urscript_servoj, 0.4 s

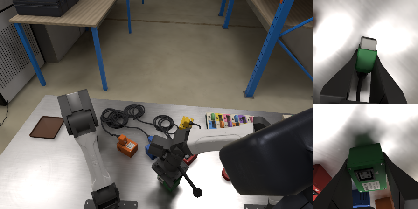R joints 74 24 94 53 94 27, 157 59 34, 12 13 -99, -73 69 0, 55. L joints -28 30 96 72 89 0, 297 419 19, -27 -17 -95, -47 88 -2, 26. Camera -239 135 817, 73 1 -68, 2 -100 2
servoj([1.2874, 0.4224, 1.6402, 0.9234, 1.6469, 0.4678]) # right
rq_move(69) # right
servoj([-0.4801, 0.5249, 1.6822, 1.2596, 1.5508, 0.0022]) # left
rq_move(166) # left

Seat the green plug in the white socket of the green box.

servoj([1.2808, 0.4224, 1.6112, 0.9634, 1.6270, 0.4749]) # right
rq_move(103) # right
servoj([-0.4801, 0.5098, 1.6764, 1.2835, 1.5492, 0.0139]) # left
rq_move(200) # left
